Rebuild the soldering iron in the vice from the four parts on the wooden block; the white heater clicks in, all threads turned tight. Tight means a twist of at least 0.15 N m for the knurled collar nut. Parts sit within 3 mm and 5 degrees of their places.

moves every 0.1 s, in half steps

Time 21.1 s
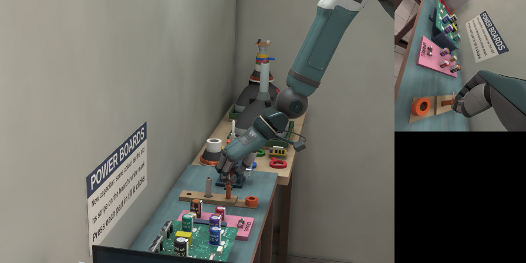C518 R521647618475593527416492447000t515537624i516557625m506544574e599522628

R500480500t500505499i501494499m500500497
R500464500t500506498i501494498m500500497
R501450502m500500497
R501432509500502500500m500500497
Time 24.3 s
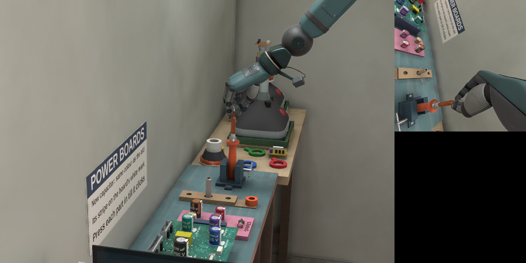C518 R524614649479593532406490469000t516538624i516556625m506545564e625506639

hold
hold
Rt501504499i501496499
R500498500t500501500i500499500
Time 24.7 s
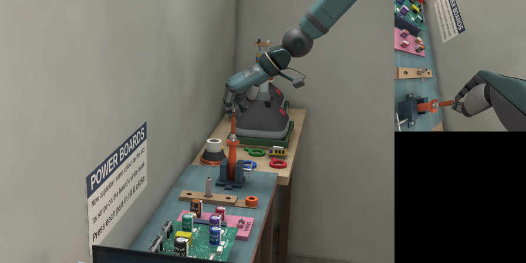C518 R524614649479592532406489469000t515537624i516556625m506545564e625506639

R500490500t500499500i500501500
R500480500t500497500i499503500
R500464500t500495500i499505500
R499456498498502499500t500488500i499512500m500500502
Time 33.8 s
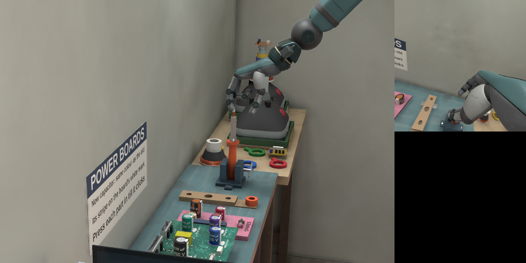C518 R528608639479593470412495548025t515519625i515575626m506543573e632504638

R521578425498486501500
R521584425498486501500
R520586429498486501500
R518586441498488501500
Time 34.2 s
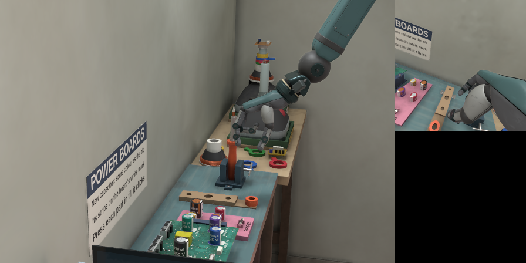C518 R533626623481592467408495538024t515520625i515574626m506543573e620509635

R513588456498492501500
R508584475
R503572490498500501500
R501554496
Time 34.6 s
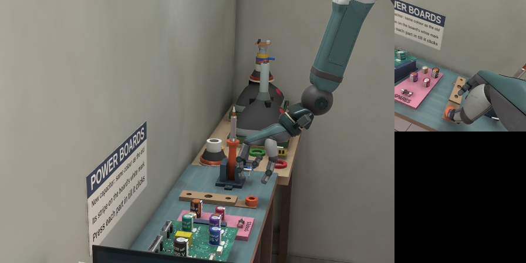C518 R535646615482592465406495534024t515520625i515574626m506543573e604518631

R501538498
R500522500
R499512502
R499506502
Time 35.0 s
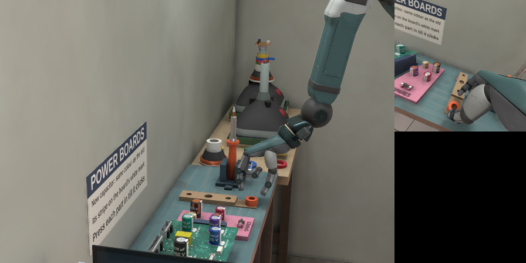C518 R535651615482592464406494534024t515520625i515574626m506543573e599522630

hold
hold
hold
R500512500t500506500i500494500
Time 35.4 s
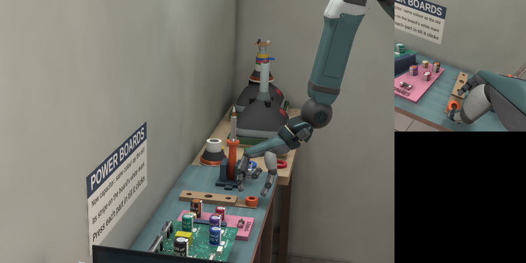C518 R535652615482592464406494534024t515520625i515574626m506543573e599522630

R501524498
R501526498t500506500i500494500
R500522500t500506500i500494500
R499514502t500505500i500494500
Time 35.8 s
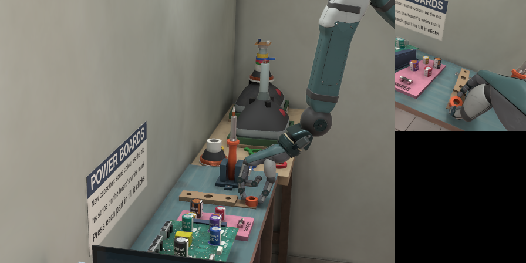C518 R535657615482592464406495534014t515527625i515568626m506543573e595526630

R499510502t500501499i500498499
Rt500505498i501494498
R500502500t500509497i501491497m500500497
R500492500i501490498
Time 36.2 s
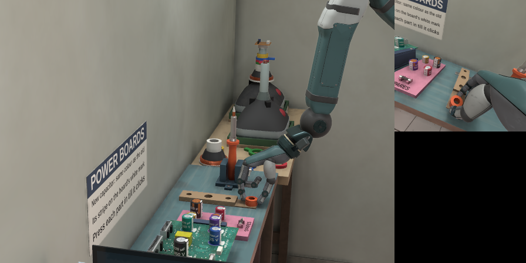C518 R535657615482592464406494534013t516527624i515567625m506543572e594527630

R502482501i501491498
R500466500m500500497
R500450500m500500497
R498432506500502500500m500500497
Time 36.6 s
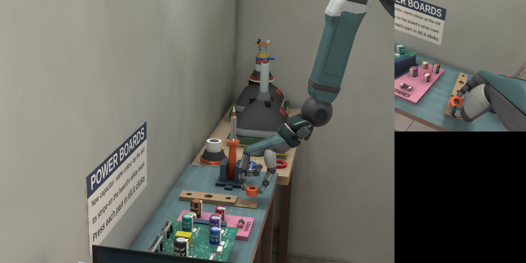C518 R535649615482592464406494534013t515527624i515567625m506543568e600522630

R495416515501504498500m500500497
R491404531500508500500
R487400542500510500500m500500497
R485400550500512500500
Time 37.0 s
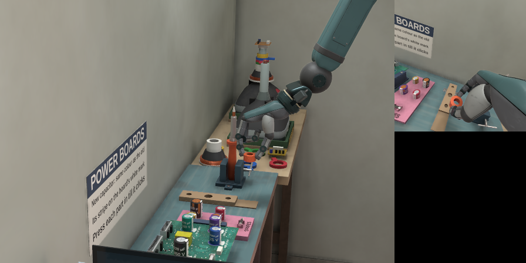C518 R533628622480592465408495540013t515527624i515567625m506543565e616510634

R484400552500512500500
R483402555500512500500m500501498
R482408559501514498500
R481424561500514500500
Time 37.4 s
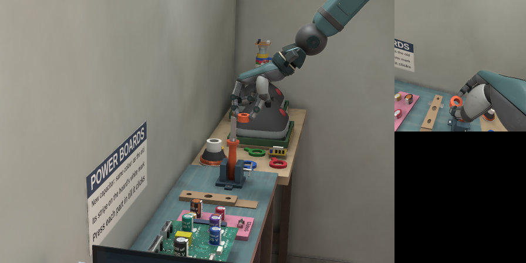C518 R529608634476591467413495549013t515527624i515567625m506544563e632504637

R483444562500514500500
R483470564500512500500
R481490561502512501500
R485506550500510500500
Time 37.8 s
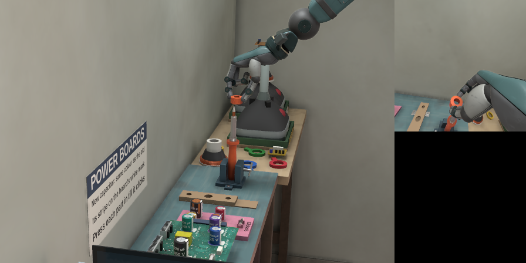C518 R525602647473592470418495557013t515527624i515567625m506544563e635504639

R492514533500506500500
R497516518
R498512508
R499506504500502500500
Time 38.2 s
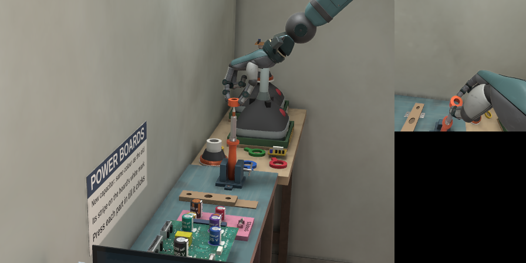C518 R525605650473592470419495558013t515527624i515567625m506544563e632504640

R501504502
hold
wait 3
R498502499
R498512499
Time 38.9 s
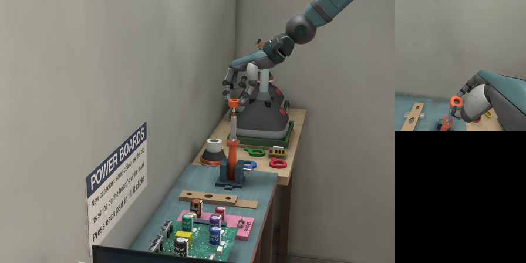C518 R525606650473592470419495559013t515527624i515567625m506544563e631504641

R500522500
R500532500
R500538500
R500548500
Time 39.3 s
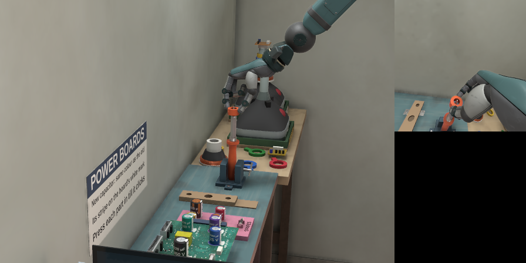C518 R524611650473592470419495559013t515527624i515567625m506544563e627506641

R500554500
R502556501
R502552501
R502540501
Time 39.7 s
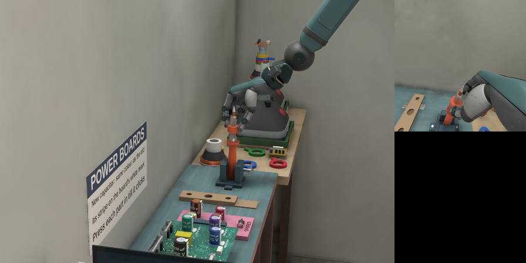C518 R525624650473592470419495559013t515527624i515567625m506544563e618509643

R500528500
R500516500
R500508500
R500504500
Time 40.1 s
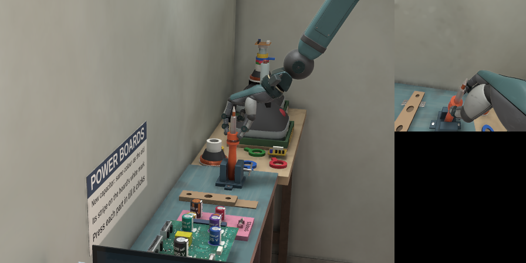C518 R525628650473591470419495559013t515527624i515567625m506544563e615511643

Rt502509498m500501500
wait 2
R500502500t500504499i500496499
R499502502499502502500t499500500i500499500m500499500
R503504509494510506500t500498500i500502500
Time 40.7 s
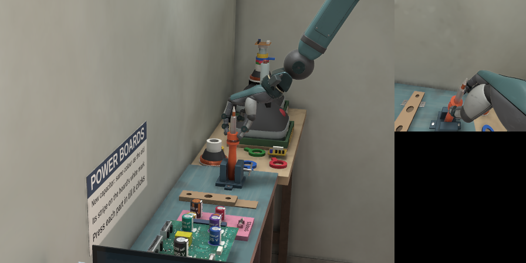C518 R525628650472591470420495559015t516526624i515567625m506545563e615511643

R505508518486520512500t500498500i500503500
R497508510480522517500
R489506497478520518500
R483504493479518521500
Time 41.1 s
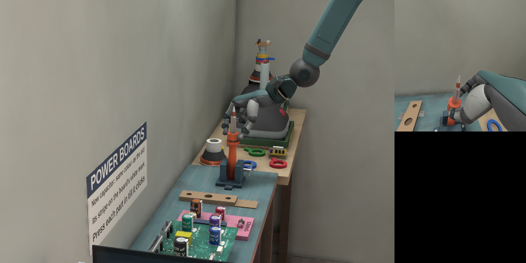C518 R524629651458583464429495571021t516521624i515569625m506544563e613513644

R485504493481516521500t499504499
R503506484485508516500t499506499
R523504473491502510500t499506499
R527502487t500502500m500500502
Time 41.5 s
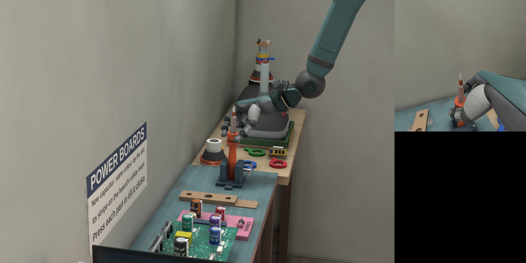C518 R523629648446574459435495576018t515524624i515570625m506544563e610514644

R520500508499504502500t500499500m500499505
R523500515
R528500511500504500500i500494499m500500503
R531500501i500492499
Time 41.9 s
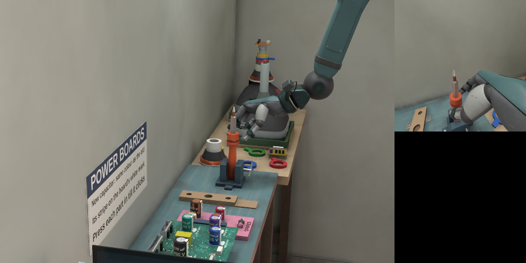C518 R529629650444573460437494577020t515524624i515576626m506543568e611513644

R521500498i501491499
R486500527501506498500i502490499
R455500553501510498500i502491499
R464500535500506500500i501498500m500500501
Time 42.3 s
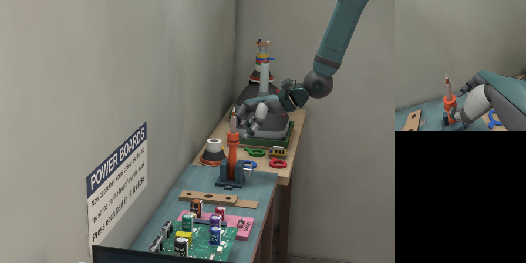C518 R527629655443573462440495580016t515524624i516567625m506544568e610514646

R490500499500498500500t500499500i499503500m500500502
R494500479t503503501
R487502475500494500500t504502501i499503500m500500502
R479502481t505503501m500500502
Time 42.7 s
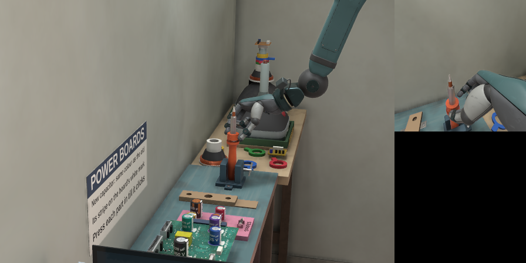C518 R525629653444573461439495579021t512520624i515569625m506544569e610514645

R477502487500496500500t504505500
R496500478500494500500
R519500470499494502500t502506499
R527500487499498502500t500502499
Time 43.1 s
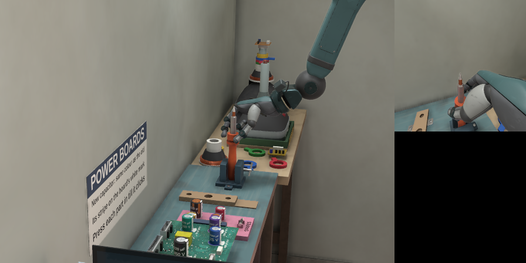C518 R524629648445573459435495576018t517524625i515570625m506543571e609515644

R520500508500502500500t498499500m500500502
R523500515500504500500
R528500511i500495500
R530500499i501493500
